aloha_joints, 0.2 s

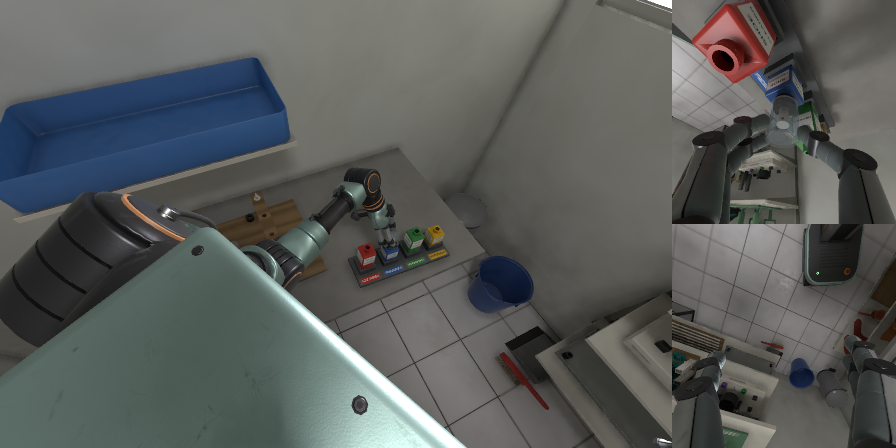R joints -6 77 124 76 -92 -57, 375 -404 368, 0 0 -100, 0 100 0, 126, tips 0 -75 146, 12 74 147, -12 74 147. L joints 20 9 70 34 -80 -158, 570 211 150, 20 -42 -89, 89 46 -2, 29, tips 0 23 145, 12 -23 146, -12 -23 146. Torso joints 925. Base. Head 40 55. Camera 109 45 875, 44 37 -82, 64 -77 0
[0.349, 0.158, 1.224, 0.598, -1.396, -2.750, 0.23, 0.000, 0.023, 0.145, 0.012, -0.023, 0.146, -0.012, -0.023, 0.146, -0.110, 1.350, 2.161, 1.328, -1.601, -0.996, 1.00, 0.000, -0.075, 0.146, 0.012, 0.074, 0.147, -0.012, 0.074, 0.147, 0.925, 0.000, 0.000, 0.000, 0.696, 0.961]

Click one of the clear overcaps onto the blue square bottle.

[0.350, 0.156, 1.206, 0.598, -1.382, -2.759, 0.11, 0.000, 0.004, 0.138, 0.012, -0.008, 0.141, -0.012, -0.007, 0.142, -0.110, 1.351, 2.161, 1.328, -1.600, -0.996, 1.00, 0.000, -0.075, 0.146, 0.012, 0.074, 0.147, -0.012, 0.074, 0.147, 0.925, 0.000, 0.000, 0.000, 0.694, 0.961]
